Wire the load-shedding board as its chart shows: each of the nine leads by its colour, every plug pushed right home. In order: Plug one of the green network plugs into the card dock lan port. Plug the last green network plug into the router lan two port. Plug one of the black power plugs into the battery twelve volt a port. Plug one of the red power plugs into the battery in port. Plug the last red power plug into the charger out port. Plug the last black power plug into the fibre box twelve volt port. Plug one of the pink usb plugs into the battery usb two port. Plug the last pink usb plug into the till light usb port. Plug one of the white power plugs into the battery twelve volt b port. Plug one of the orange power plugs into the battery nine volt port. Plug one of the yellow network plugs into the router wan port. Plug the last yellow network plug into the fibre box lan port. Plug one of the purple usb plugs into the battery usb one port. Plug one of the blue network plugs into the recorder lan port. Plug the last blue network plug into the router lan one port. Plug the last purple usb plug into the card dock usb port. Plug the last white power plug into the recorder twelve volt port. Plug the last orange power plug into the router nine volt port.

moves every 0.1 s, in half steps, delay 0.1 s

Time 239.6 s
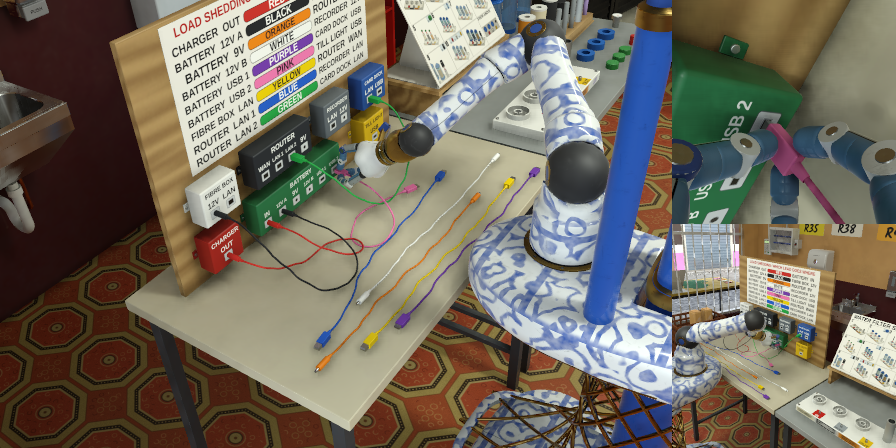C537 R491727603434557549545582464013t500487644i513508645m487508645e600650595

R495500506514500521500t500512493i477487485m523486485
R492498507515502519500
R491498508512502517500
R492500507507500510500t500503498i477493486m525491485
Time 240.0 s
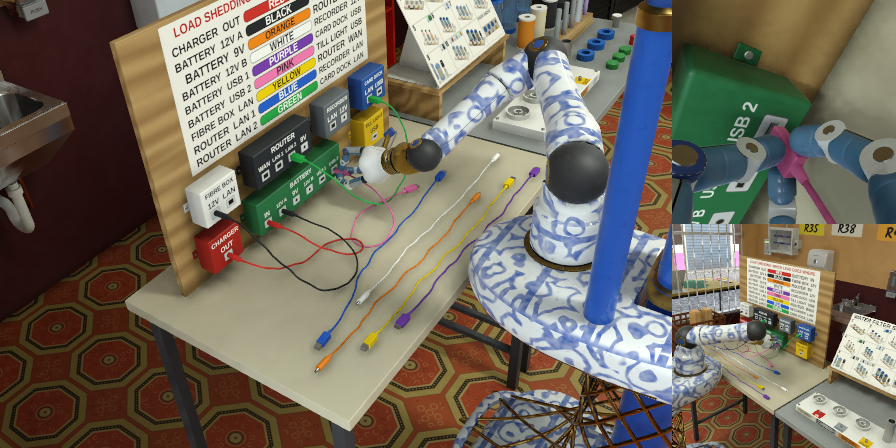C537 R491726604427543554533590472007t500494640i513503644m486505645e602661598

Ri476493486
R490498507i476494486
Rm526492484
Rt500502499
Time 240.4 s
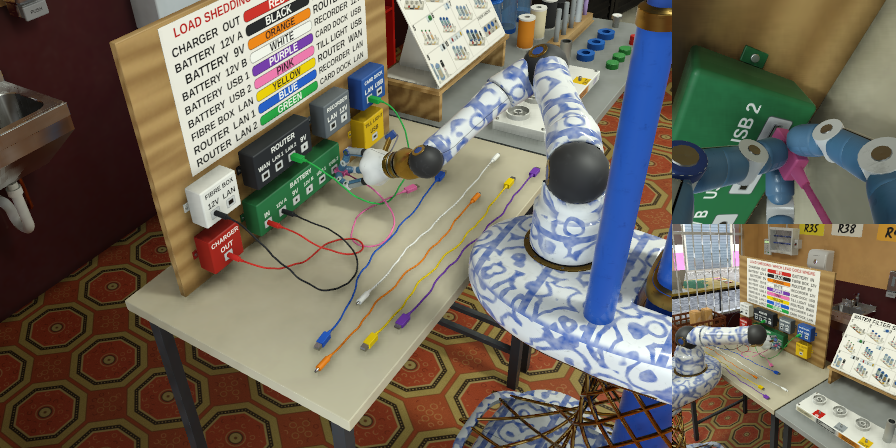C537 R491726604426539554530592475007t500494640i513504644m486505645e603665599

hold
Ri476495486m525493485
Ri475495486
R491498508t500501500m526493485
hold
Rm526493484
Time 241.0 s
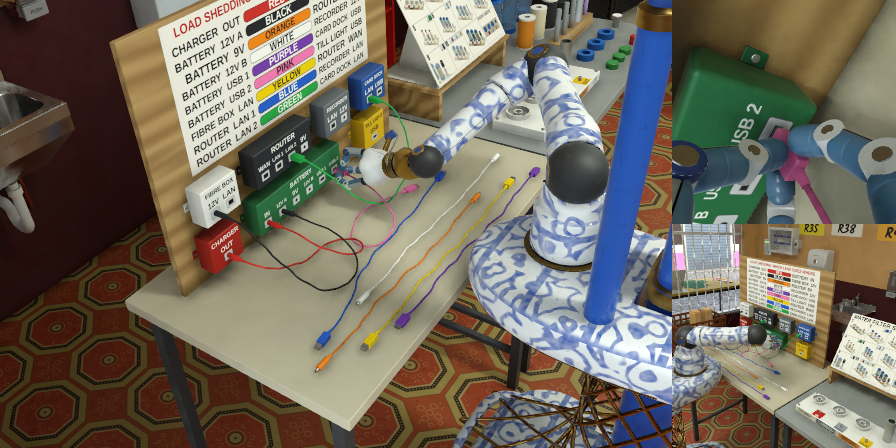C537 R491726604426539554529592475007t500494640i513504644m486506645e603665599

hold
R490500507i475495485
R499502502500500500500t500500501
R499500502i474496485
Rm527493484
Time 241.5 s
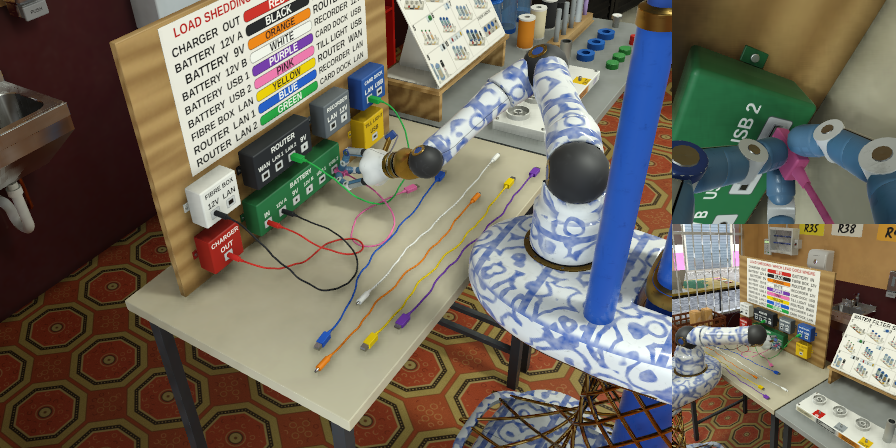C537 R491727604426539554530592475007t500493641i513504644m486505645e603665599

Rm527494484
R500500500500500500500
Rt500500499
Ri473496484
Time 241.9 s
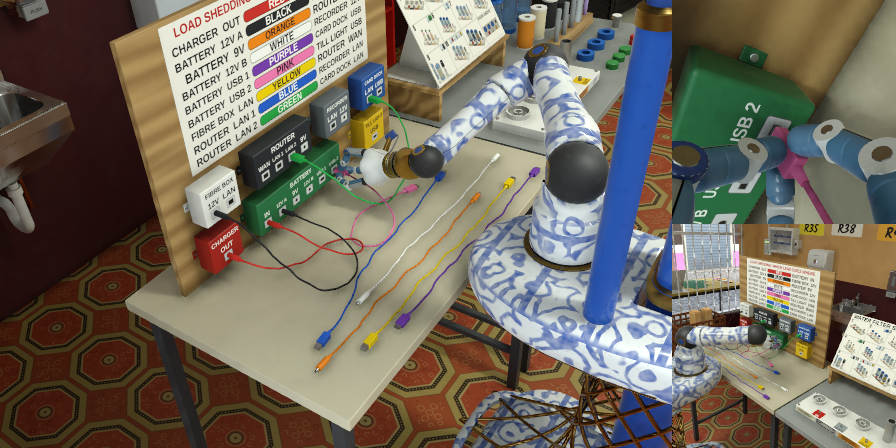C537 R491727604426539554530592475007t500493641i513504644m486505645e603665599

hold
Rt500500501i475495485m526493484
R495500504t500500501i488497495m513496494
R490498507502500501500t500501500i500500501m501500500
R488498509t500499499i501501500m499501500
Rt500498500i501501500m499501500
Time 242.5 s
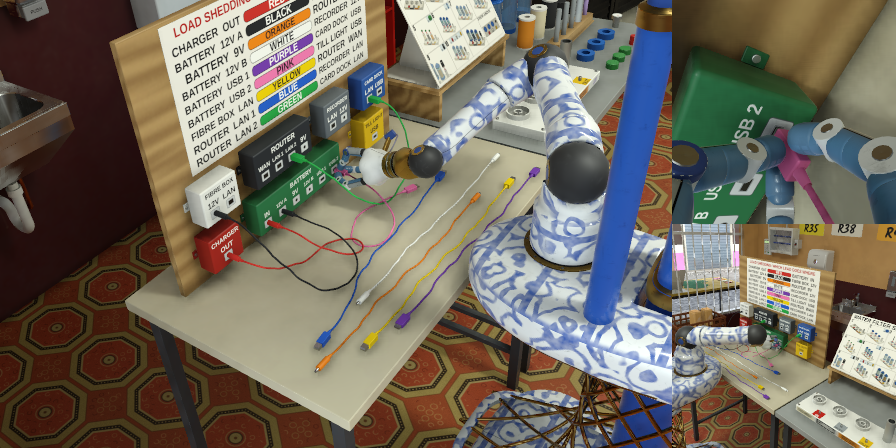C537 R490726604425538555529592475009t500493641i514503645m485505645e603665599

Rt500497500i501502499m499501500
Rt500497501m499501500
Rt500498500i501502500m499501500
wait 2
Rt500498501i501501500m499501500
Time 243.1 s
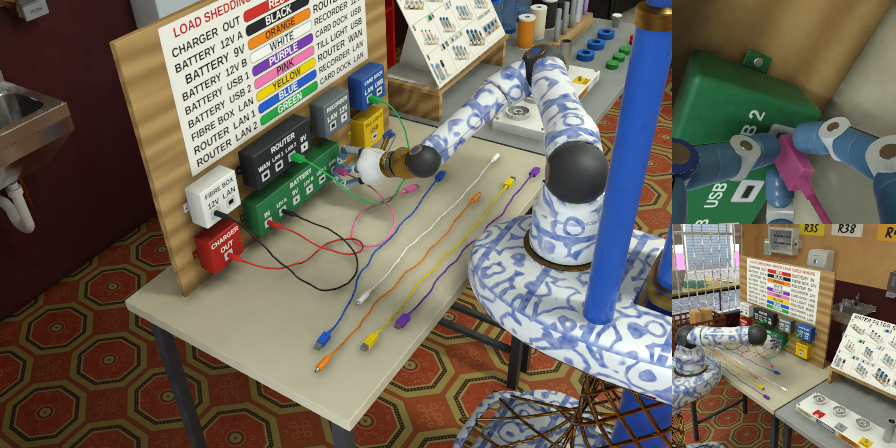C537 R489726605425538555529592475015t500489641i516506645m483507645e602665599

R504500498502500504500t500494503i502503501m499502500
R509502494505500506500t500492504i502504501m498503501
R513502493510500510500t500492504i502504502m499503501
R517502488513500515500
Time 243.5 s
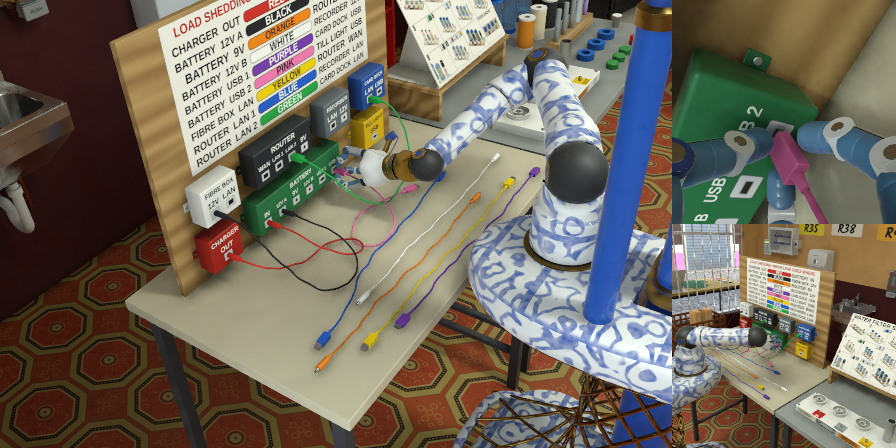C537 R490726604424534556526594478022t500483644i518509645m482509646e604667599

R519504485515498517500m499502501
R521504486515498517500t500498501
R517502488513498515500
R513502493511500511500
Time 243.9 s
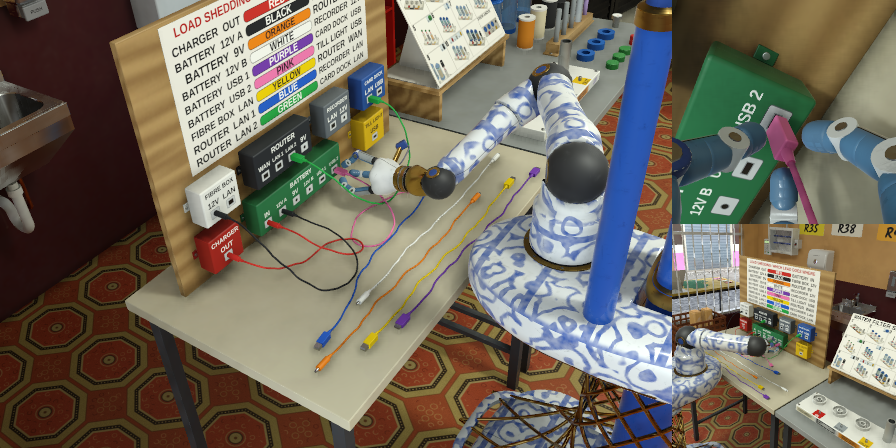C537 R495727601420519557515598488027t500479646i519511647m481511647e608677600

R508502493507500508500
hold
hold
hold
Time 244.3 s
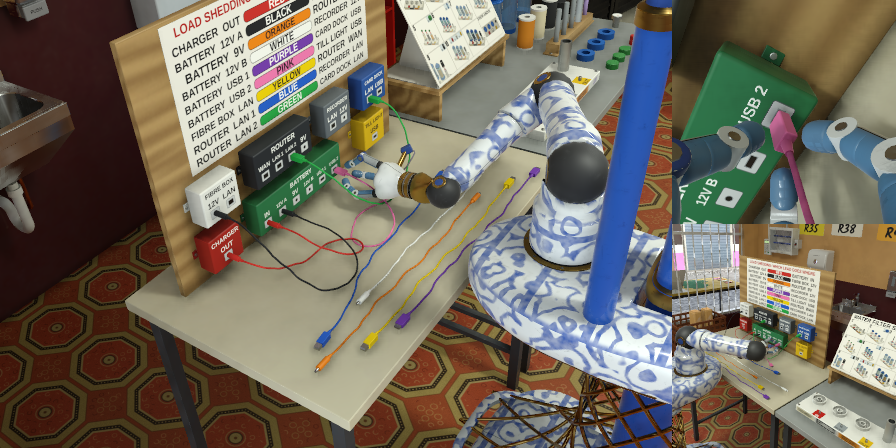C537 R496727600419513558511599492028t500478647i519511647m481511647e609682599

R500502500t500503500i497498500m503498500
R498504499t500505500i495498500m505497500
R498506499t500505500i495498500
Rt500505500i495497500m505497500
Rt500505500i495497500m505497500
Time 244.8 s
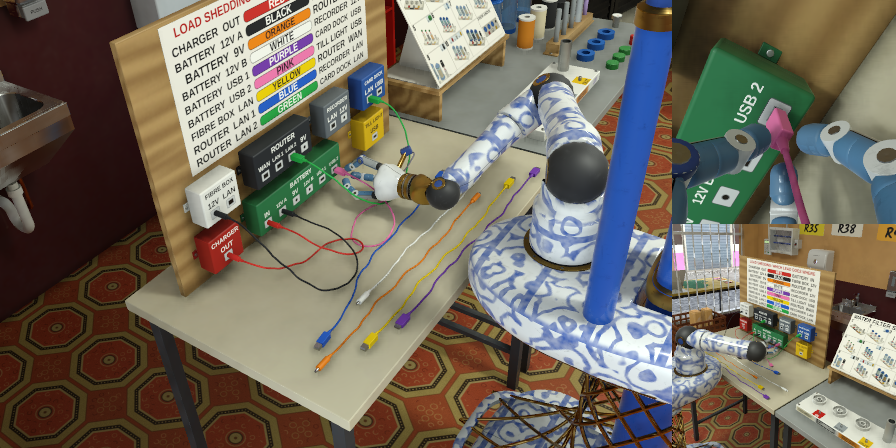C537 R496728600419513558511599492018t500483647i515509647m485509647e609682599

R500498500t500505500i495497500m505497500
Rt500505500i495497500m505497500
R497498500t500505500i495497500m505497500
R493498502t500505500i495497500m505497500
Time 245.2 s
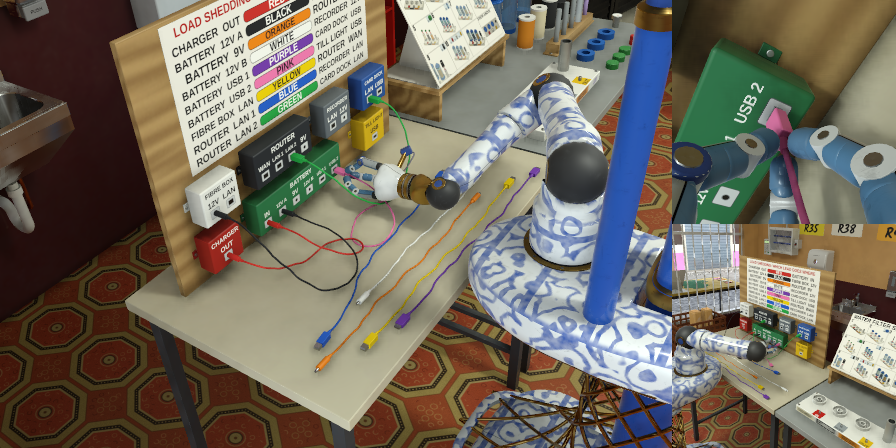C537 R496728600419513558511599492006t500489647i509505647m490506647e609682599

R491498506t500505500m506497499
R488498509t500506497i491495495m509495495
R483500512t500512493i483490489m517490489
R479500514t500516490i477486484m523486484
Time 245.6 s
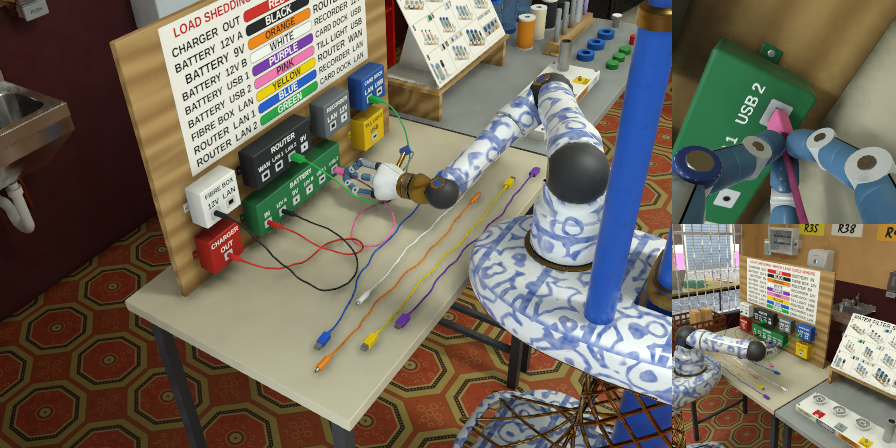C537 R495727600419513558511599492002t500492647i508505648m492505648e608682599

R483500512m522487485
Ri478487485
R483500512
hold
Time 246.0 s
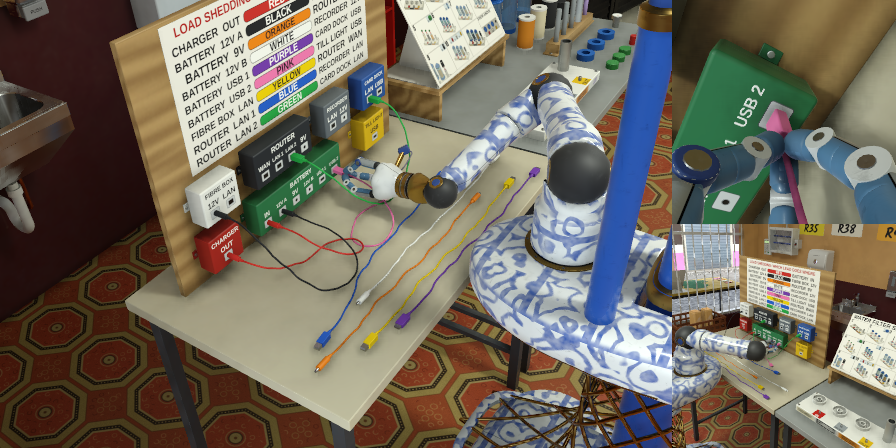C537 R494728600419514558511599492001t500492646i508504647m492505647e608682600

hold
R484500511t500514492i481489487m519489487
R488500509t500503497i492496494m507496494
R494498505t500491499i506504498m494503498
R499498502t500486500i511507499m489506499
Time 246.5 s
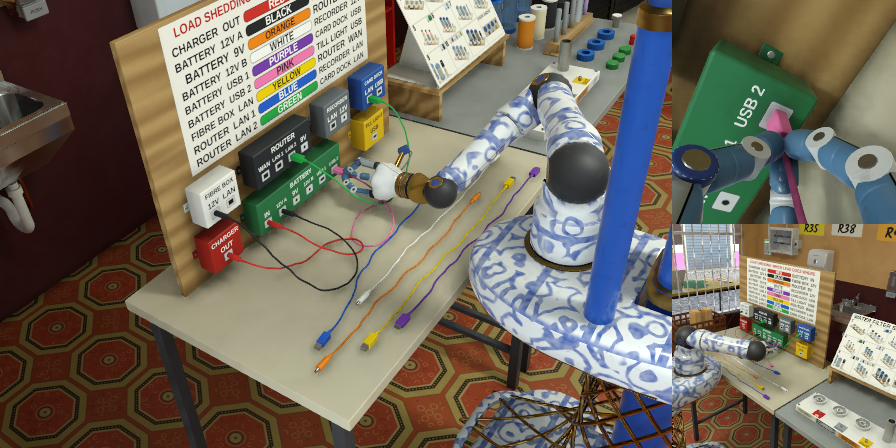C537 R494728600419514558511599492002t500491646i508504646m492505647e608682600

R506498495t500486501i513508501m487507501
R514496488m490506501
R519486489496502495500t500498500i504502501m496502501
R520474490491504488500
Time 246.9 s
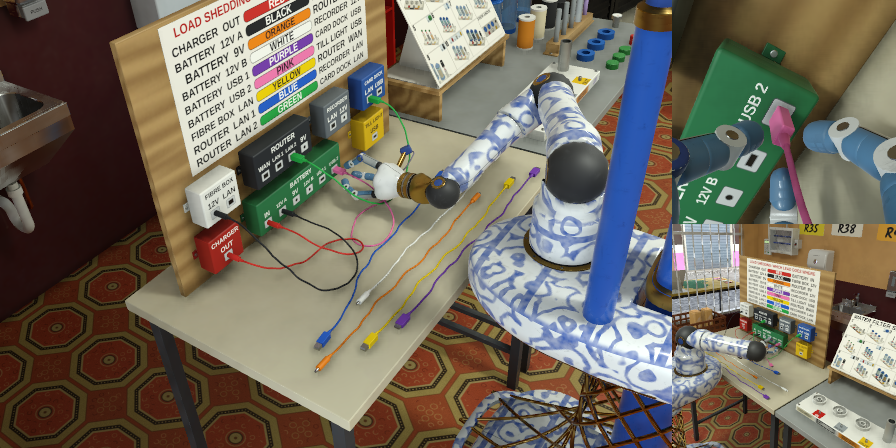C537 R496727599420514558511599492030t500477647i520512646m480511646e609682599

R522464491483508477500t500501500i499499500
R524462495474514465500m501500500
R522462497468520460500e482374481
R525464497465524460500e478374470
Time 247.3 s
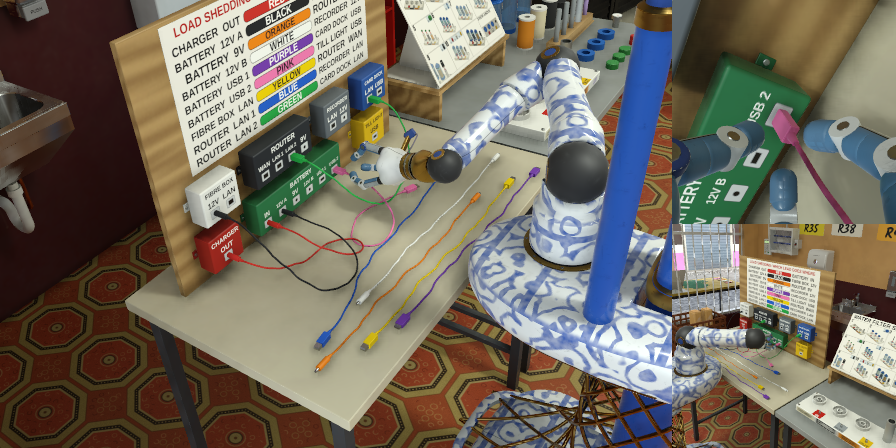C537 R501720598430538560529593476029t500478646i519511646m481511647e610666598

R529468495464528465500
R532472494465534470500
R538476494465540473500
R540480493465546476500
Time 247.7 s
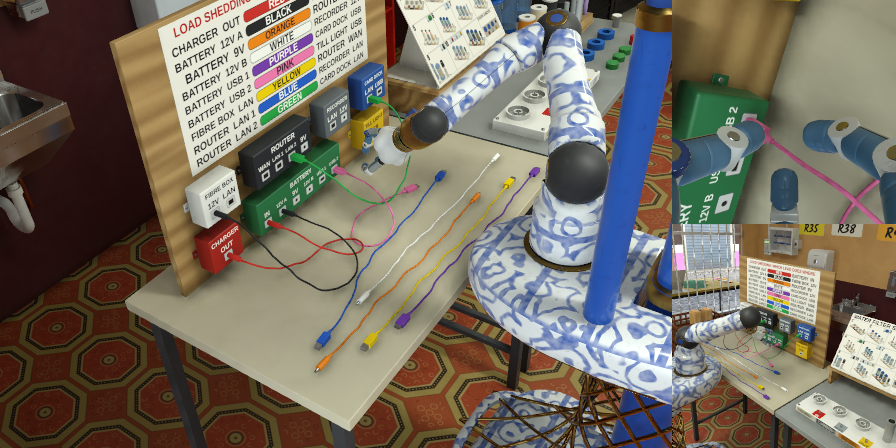C537 R509714597456567560539574445028t500478647i519511646m481511647e606644592

R543486493466550482500e482478491
R546492495468552486500e487492497
R548496496470554490500e494496498
R548500496470554492500
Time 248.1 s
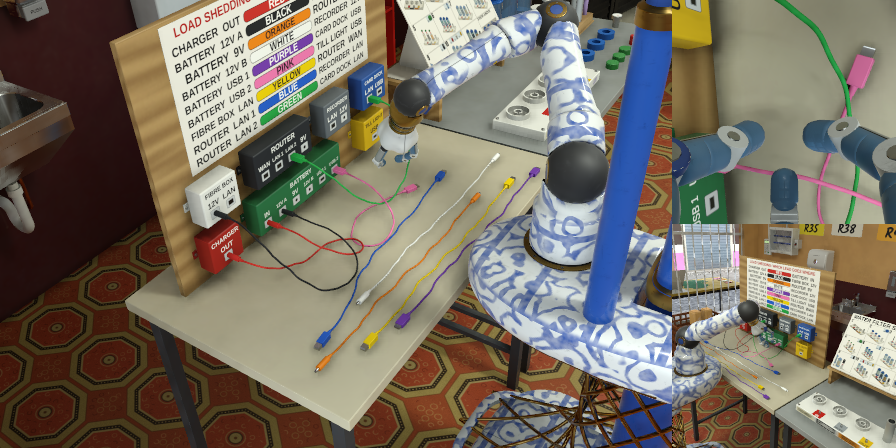C537 R520712596486584552521554418028t500478647i519511646m481511647e603638590

R548504499472556497500
R547508501476556499500e514508505
R547516501477556500500e520516507
R546522502479556501500e525516507
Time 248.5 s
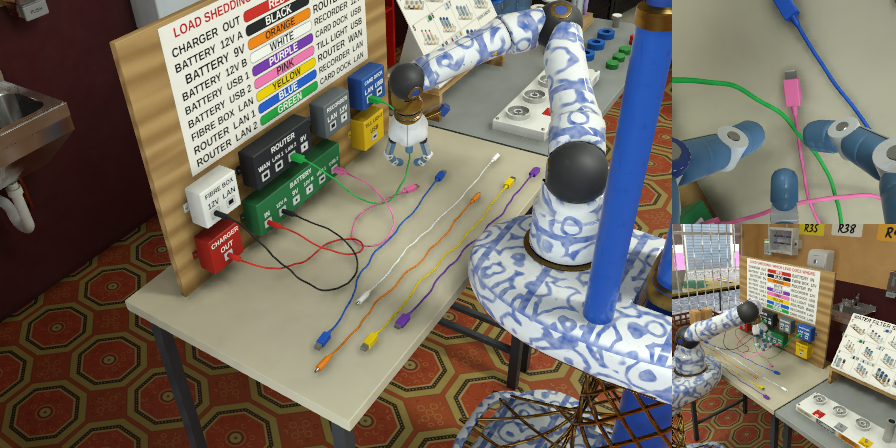C537 R531714595505593536484536408028t500478647i519511646m481511647e605639590

R547530501482558504500e529516505
R544536501485558506500e531518506
R538542504488558506500e528522506
R528544506491556506500e520524507
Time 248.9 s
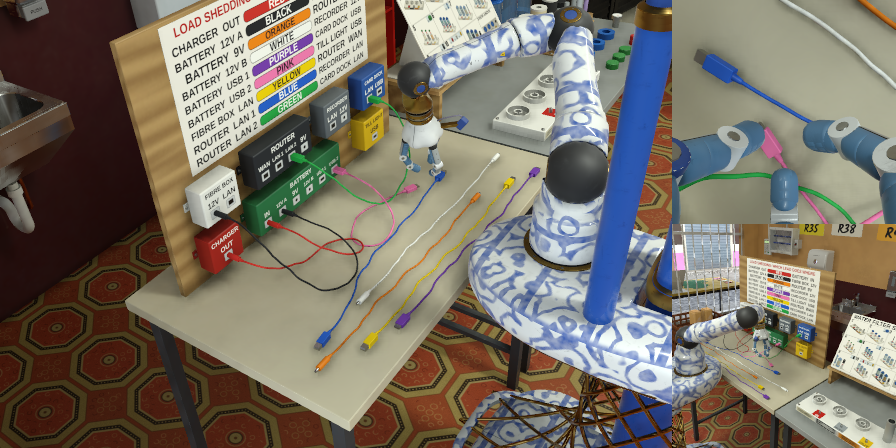C537 R541721594513597520445523420028t500478647i519511646m481511647e612642591

R510544510494548505500
R492540514495538504500
R477530517496526502500
R470522520499516502500
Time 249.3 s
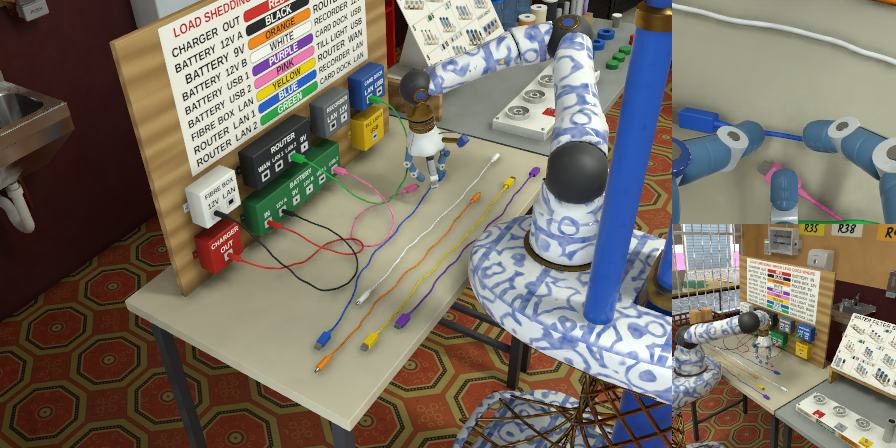C537 R542730597515598510420518442028t500478647i519511646m481511647e613647593

R467514520500508503500e469520511
R464508520502504501500e470518510
R464506520500502500500
R466502522
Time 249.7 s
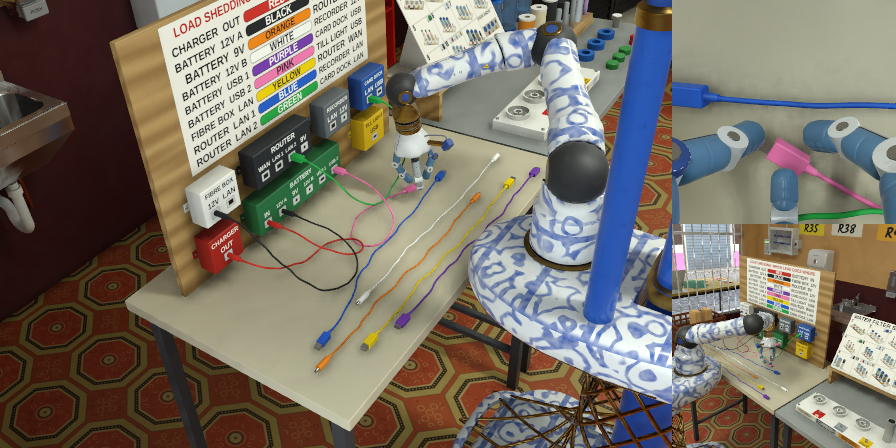C537 R535733601515599509417517447028t500478647i519511646m481511647e606651595

R474500518
R484500511
R494500505
hold
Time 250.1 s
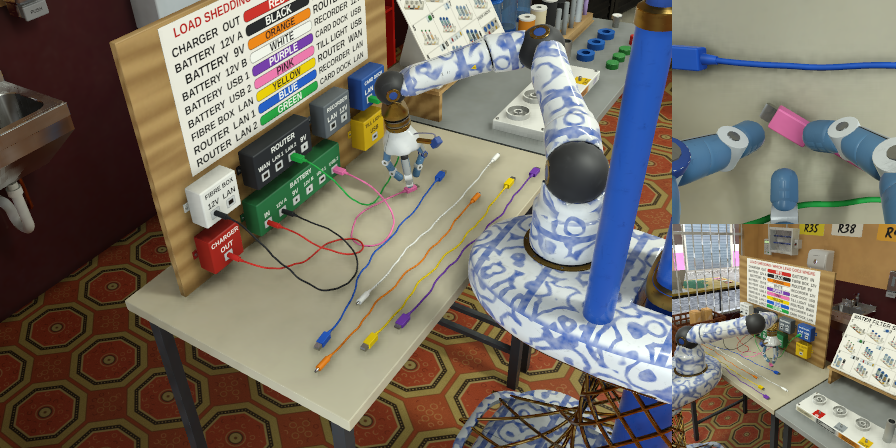C537 R530734605515599509417517447028t500478647i519511646m481511647e600653596

hold
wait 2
R498500496t500505498i494497497m506496497
R498502493t500502500i499500500m501499500
R499502492t500506498i492496497m508495497
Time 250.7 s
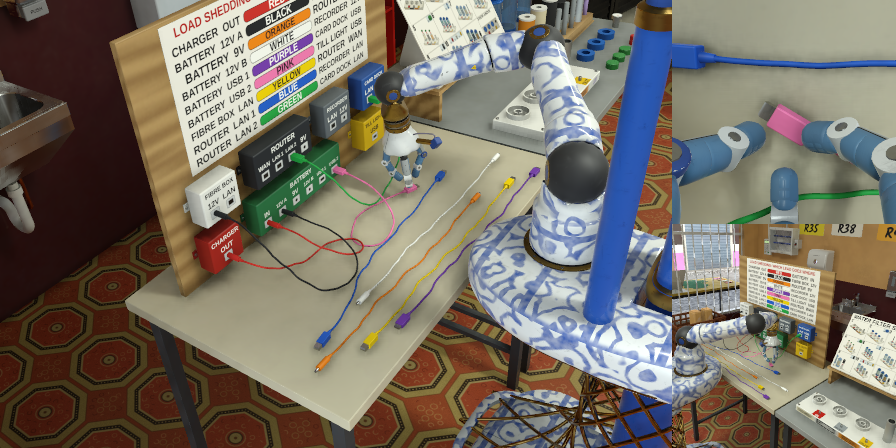C537 R530734604515599509417517447023t500480646i517510645m483510646e600653596

R500502490t500511495i486492493m514492493
R500504490500500503500t500498501i502501501m498501501
R499504492t500495502i506503503
R499506494
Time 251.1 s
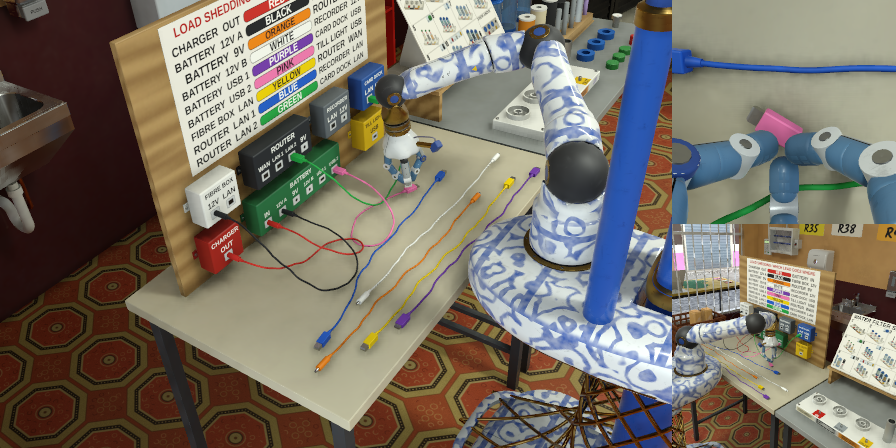C537 R529735602513599509416516447010t500485644i510506643m490506643e600653596

R500508497
R500506500
R499504502
R499504502
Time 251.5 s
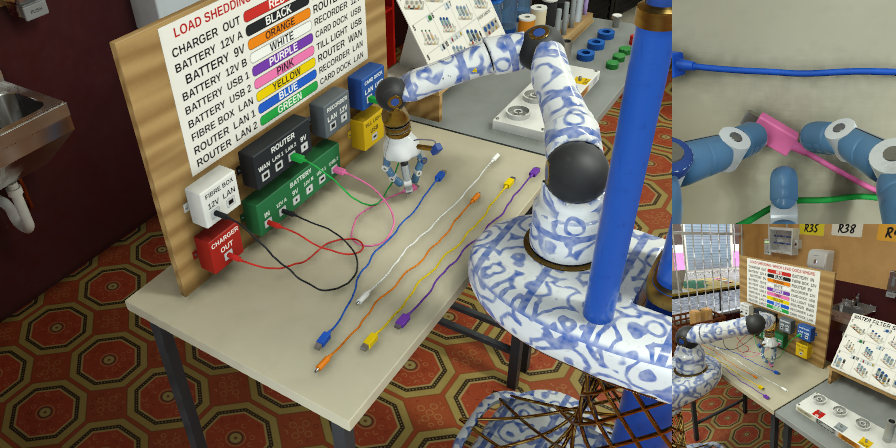C537 R529736602513599509416516447025t500479646i518510646m482510646e600653596

R499506502
R499506502
R499504502
R499504502
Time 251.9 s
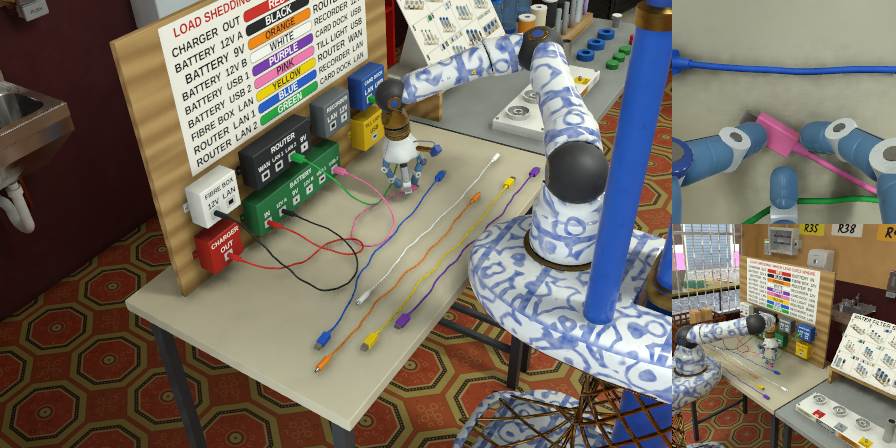C537 R529737602513599509416516447025t500479646i518510646m482510646e599654596

R499504502e500510503
R499504502
R500500500
hold
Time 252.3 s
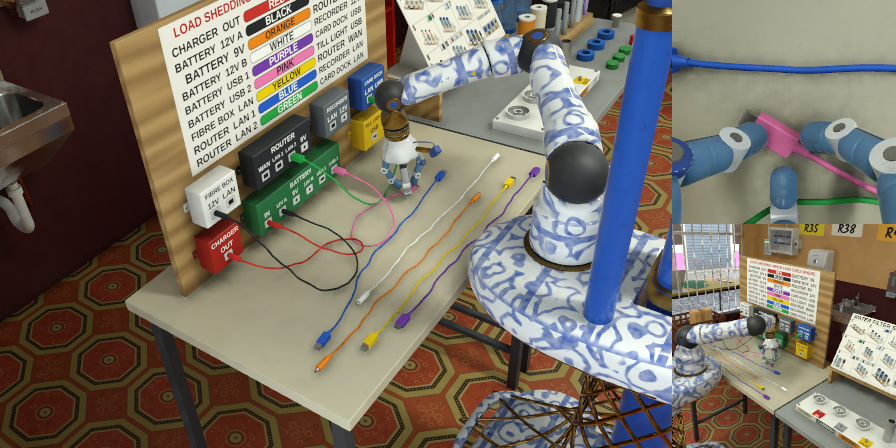C537 R529738602513599509417516447025t500480646i518510646m482510646e599655597

hold
Rt500500501
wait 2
R503498502
R508498503
R508500503
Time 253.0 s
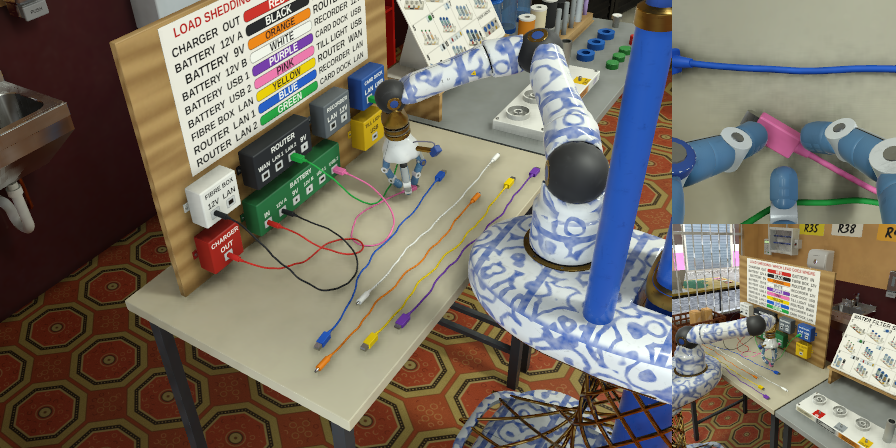C537 R529738603513599509417516447025t500480647i518510646m482510646e599655597

R506502502
R502506501
R502506501t500500499
R502506501
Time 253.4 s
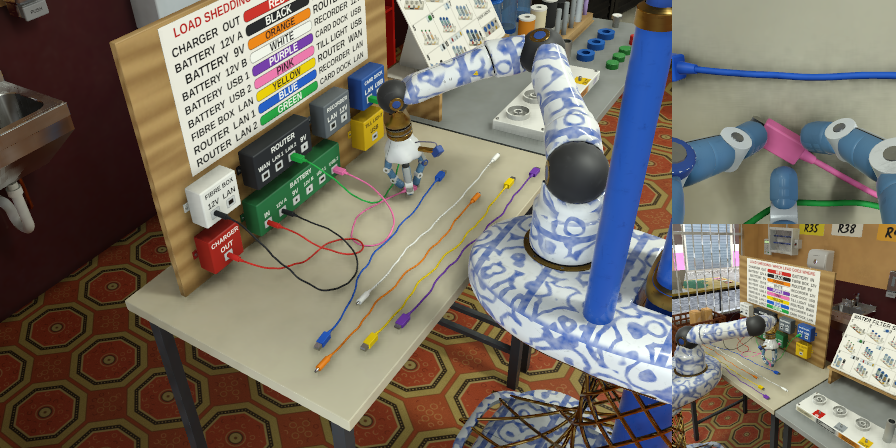C537 R530738603513599509417516447025t500480647i518510646m482510646e601655597

R503506502
hold
R503504502t500499501
R503504502
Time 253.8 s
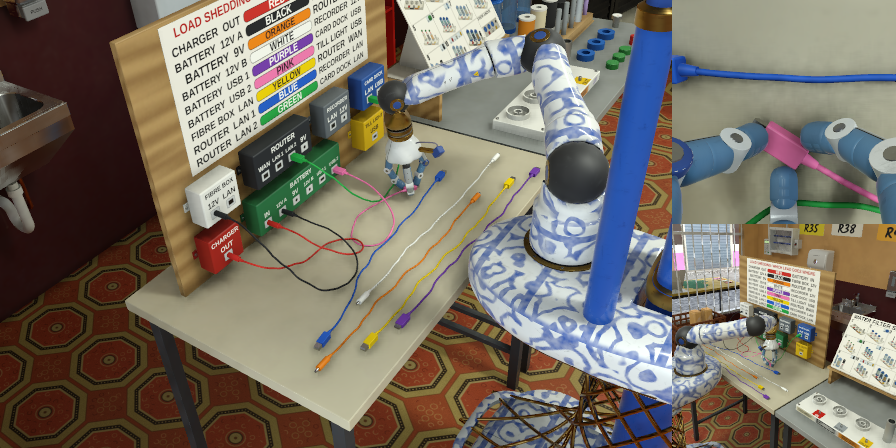C537 R531739603513599509417516447024t500480646i518510646m482510646e601655597

hold
R502504501
Rt500498501
hold
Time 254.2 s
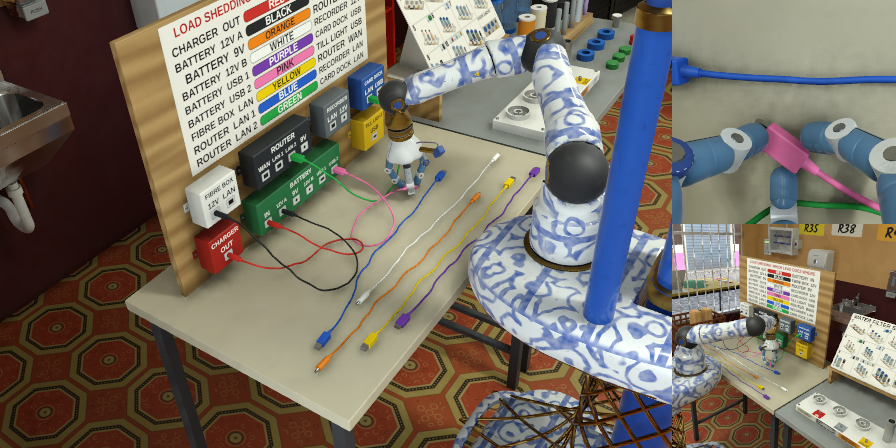C537 R531739604513599509417516447024t500480646i518510646m482510646e601655597

hold
Rt500498501
hold
hold
hold
Rt500499502
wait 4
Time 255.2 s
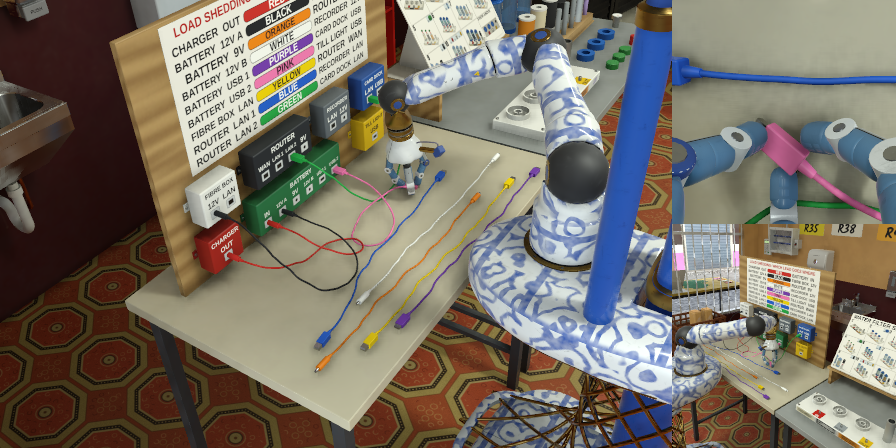C537 R531739604514599509417517447025t500480647i518510646m482510646e601655597

R502504501t500501500i499499500m501499500
R503504502i496498500m504498500
R503504502500498497500t500501499
R502504501503498492500i495498500m504498500
R498504499510500487500i500500499m504498500
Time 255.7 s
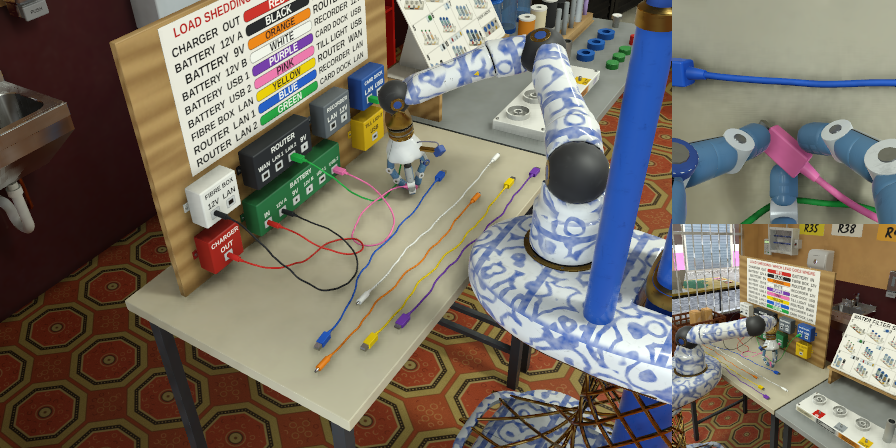C537 R532739604515598510417518447020t500482646i516509647m485509647e601655597

R497502498512500481500t500503499i495497498m505497498
R498502499513500480500t500507498i491496496m508496496
R498500499512500481500i490495495m509496495
R498494499t500507498i489495495m510496495
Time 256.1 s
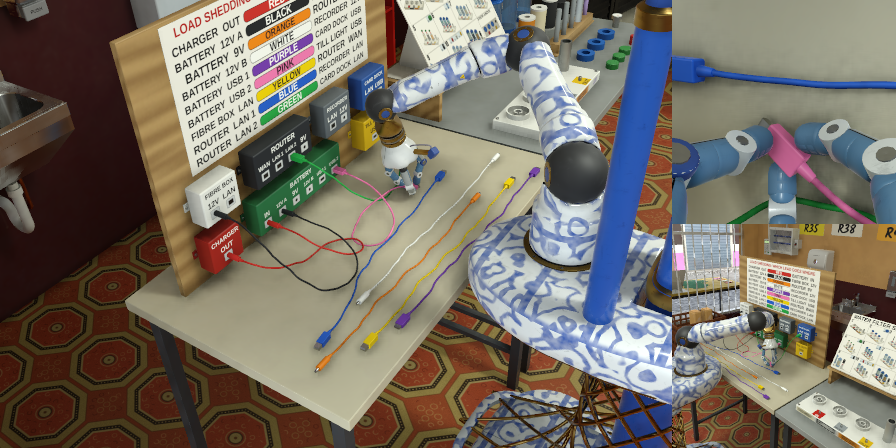C537 R531739604527594518420533449015t500485645i515507646m486506646e592653595

R498486499t500506497i488495494m511495494
R501480498t500506498i487495494m512495494
R501476498t500506497i486494493m513494493
R500484500501500498500i486494493m514495493
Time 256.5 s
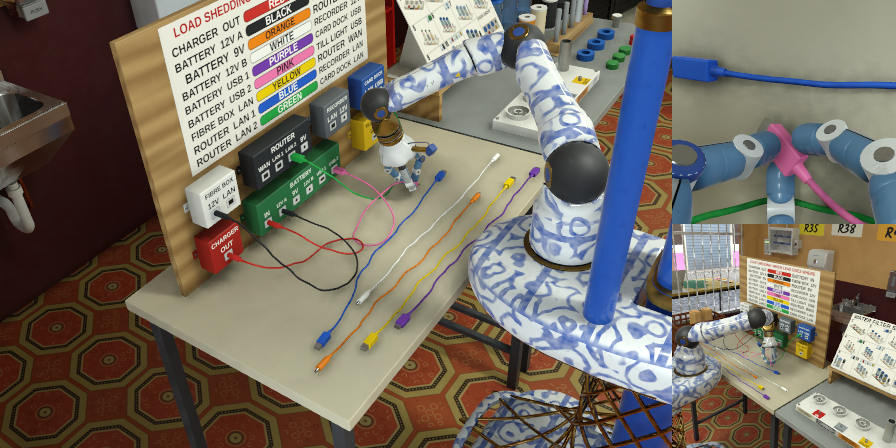C537 R531735604530593520421536450011t500489644i514506646m486505646e589651594

hold
Ri486494493
hold
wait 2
R506496502500492500500t500507497i483493491m517493491
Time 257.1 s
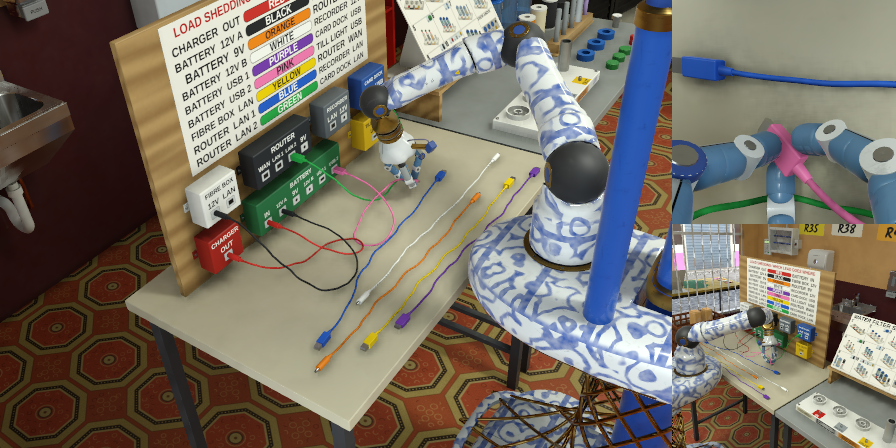C537 R531734604531593520422537450011t500489644i514506646m486505646e589649594

R515494504500482500500t500511494i478490487m522490487e522496501
R528490506501468498500t500512494i477489486m523490486e537490501
R538488509501456498500t500512493i476489485m524489485e551482496
R539486512502450497500t500512493i475489484m524489484e560478493
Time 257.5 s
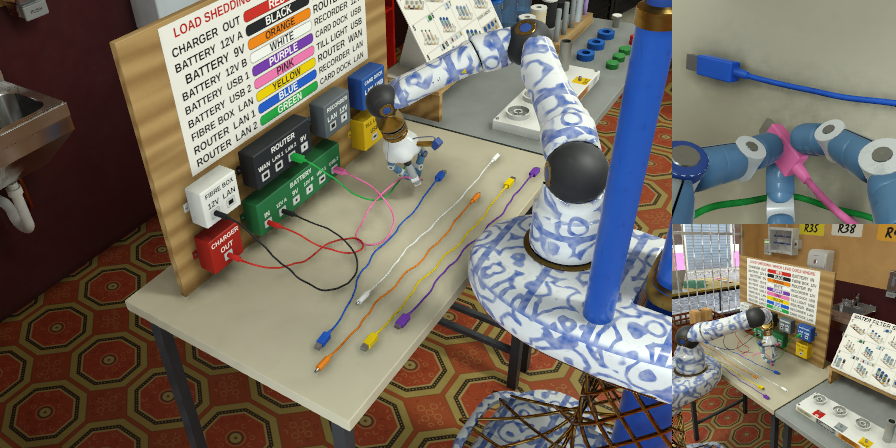C537 R535733605528593525430537440009t500491643i514505646m487505646e594648594

R539486515504448498500t500512493m525489484
R534488518507448498500i475488484
R532488524508448496500
R527492528508448496500e558488487
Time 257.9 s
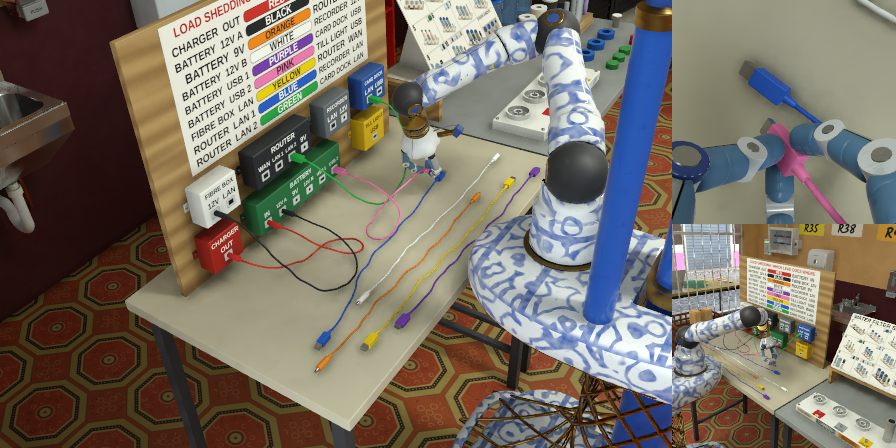C537 R543730608518591536459541418009t500492643i514505646m487504646e607643592

R521494531511450499500e560494488
R515494537513450500500e557496485
R510494540514450501500e556498483
R503496542516450502500e558502484
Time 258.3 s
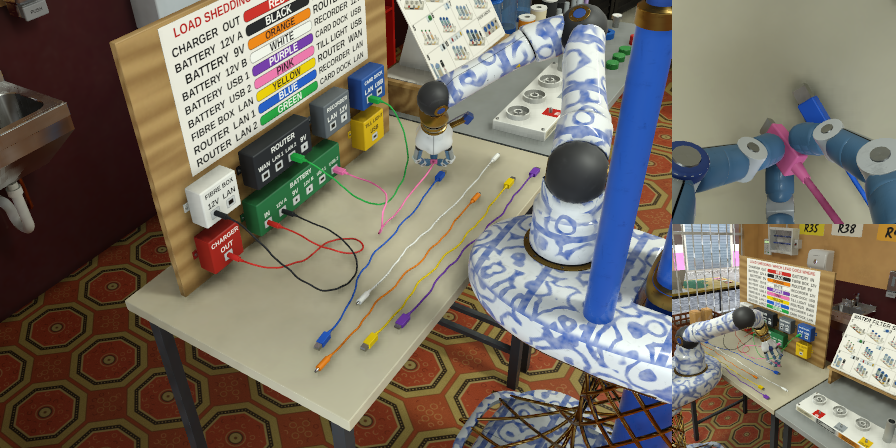C537 R547728616504588547494548412008t500491643i514504646m487504646e619641589

R499496544518450503500e557508485
R494496548519448505500
R486498547520448507500
R475498546520448510500
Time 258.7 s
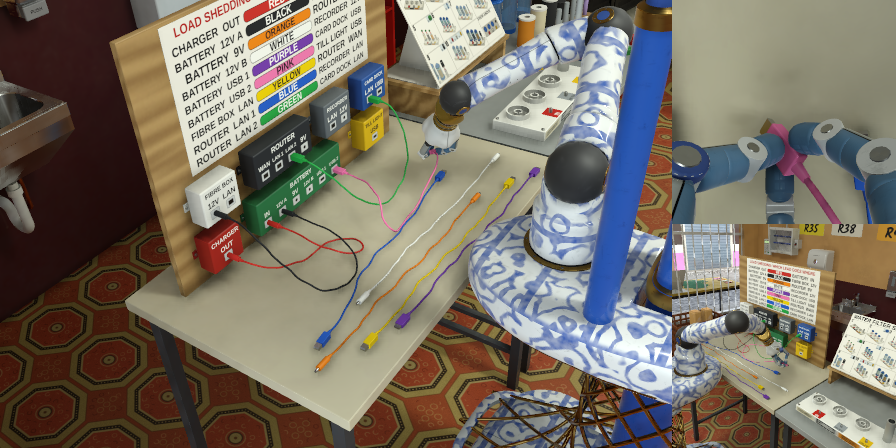C537 R546728625483582555526558423008t500492643i514504646m487504646e631642585

R466496542519450512500
R454496533516454512500
R445496526514460511500
R443498515508468509500e491526516
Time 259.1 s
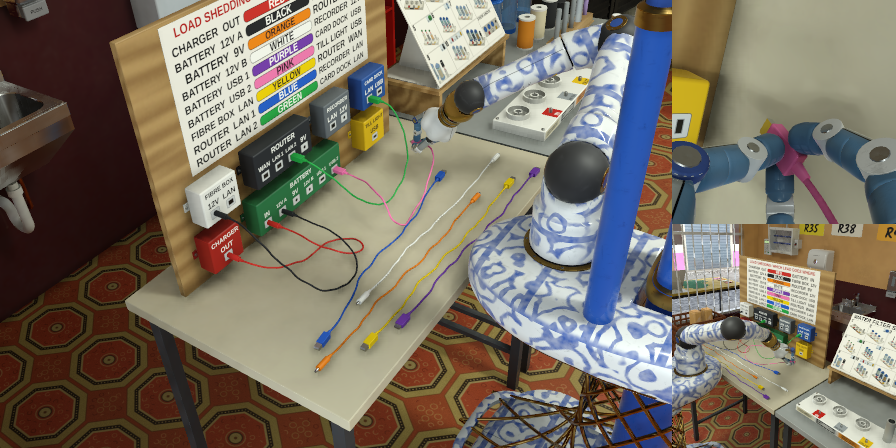C537 R538727634457573553548569445008t500492643i514504646m487504646e637647585

R448498508505476506500e485520516
R455496503504484505500i474490483e479510514
R460498502505488504500e480508513
R472500501503490502500
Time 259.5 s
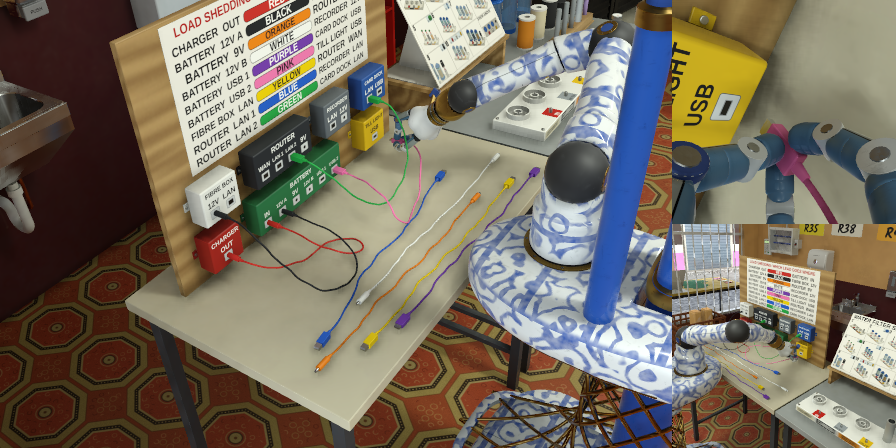C537 R526726636444568547554573459008t500492643i514504646m487504646e633650588

R483500499
R491498498
hold
hold
